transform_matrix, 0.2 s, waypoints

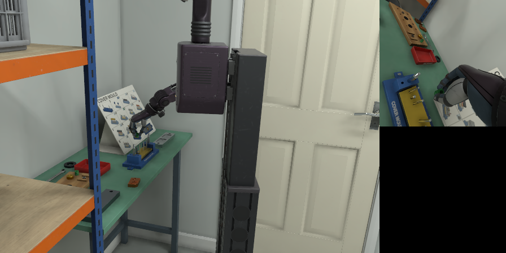R 318 -370 135, 13 -10 -99, 97 23 10, 9, tips 13 27 105, 17 49 105, 4 49 105, -10 42 102, -24 45 92. Base. Camera 63 1199 663, 1 -96 -30, -100 -2 4
matrix: -0.220 0.967 0.126 0.318 0.967 0.234 -0.105 -0.370 -0.131 0.098 -0.987 0.135; gripper: 0.009; thumb: 0.013 0.027 0.105; index: 0.017 0.049 0.105; middle: 0.004 0.049 0.105; ring: -0.010 0.042 0.102; little: -0.024 0.045 0.092
base: 0.000 0.000 0.000

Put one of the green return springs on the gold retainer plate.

matrix: -0.077 0.993 0.085 0.309 0.993 0.085 -0.085 -0.391 -0.091 0.078 -0.993 0.135; gripper: 0.000; thumb: 0.013 0.033 0.103; index: 0.017 0.046 0.105; middle: 0.003 0.046 0.105; little: -0.023 0.045 0.092
base: -0.001 0.000 0.000
